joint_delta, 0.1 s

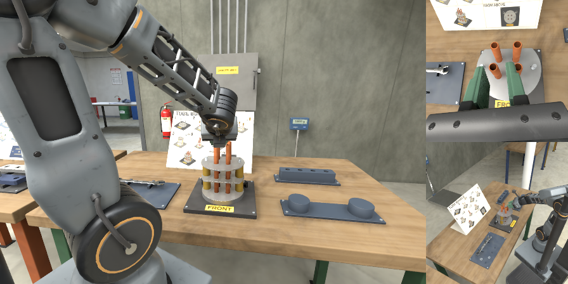R joints 15 -17 141 75 37 79, 428 16 235, 71 41 -57, 50 -87 0, 26. Torso joints 484. Base. Camera -77 -261 392, 83 49 -28, 50 -86 -1

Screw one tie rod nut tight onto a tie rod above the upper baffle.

R468508477378609514500 B500500500
